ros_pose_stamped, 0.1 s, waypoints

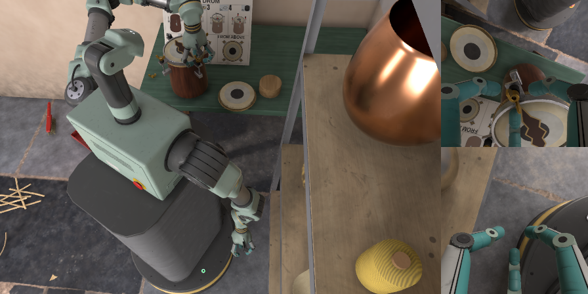R 88 -314 333, -34 -25 -91, -28 95 -15, 36, tips 0 -26 146, 22 13 147, -22 13 147. L 478 149 992, 0 -1 -100, -98 19 0, 44, tips 0 30 133, 26 -15 133, -26 -14 132. Base. Camera -223 -482 1839, 42 33 -85, 56 -83 -4
right_pose: {position: {x: 0.0880, y: -0.3143, z: 0.3328}, orientation: {x: 0.125, y: -0.969, z: 0.103, w: 0.187}}
right_gripper: {position: 0.0356}
right_thumb: {thumb_x: 0.0000, thumb_y: -0.0257, thumb_z: 0.1464}
right_index: {index_x: 0.0223, index_y: 0.0129, index_z: 0.1467}
right_middle: {middle_x: -0.0225, middle_y: 0.0129, middle_z: 0.1467}
left_pose: {position: {x: 0.4783, y: 0.1494, z: 0.9924}, orientation: {x: 0.638, y: -0.770, z: 0.002, w: 0.001}}
left_gripper: {position: 0.0441}
left_thumb: {thumb_x: 0.0000, thumb_y: 0.0302, thumb_z: 0.1328}
left_index: {index_x: 0.0263, index_y: -0.0148, index_z: 0.1326}
left_middle: {middle_x: -0.0261, middle_y: -0.0144, middle_z: 0.1324}
base: {forward: 0.0000, left: 0.0000, turn_left: 0.000}

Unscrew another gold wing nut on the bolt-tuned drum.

right_pose: {position: {x: 0.0879, y: -0.3142, z: 0.3330}, orientation: {x: 0.125, y: -0.969, z: 0.103, w: 0.187}}
right_gripper: {position: 0.0350}
right_thumb: {thumb_x: 0.0000, thumb_y: -0.0257, thumb_z: 0.1470}
right_index: {index_x: 0.0230, index_y: 0.0130, index_z: 0.1466}
right_middle: {middle_x: -0.0220, middle_y: 0.0130, middle_z: 0.1466}
left_pose: {position: {x: 0.4780, y: 0.1488, z: 0.9917}, orientation: {x: 0.593, y: -0.805, z: 0.001, w: 0.001}}
left_gripper: {position: 0.0448}
left_thumb: {thumb_x: 0.0000, thumb_y: 0.0305, thumb_z: 0.1328}
left_index: {index_x: 0.0270, index_y: -0.0143, index_z: 0.1319}
left_middle: {middle_x: -0.0256, middle_y: -0.0142, middle_z: 0.1323}
base: {forward: 0.0000, left: 0.0001, turn_left: 0.000}
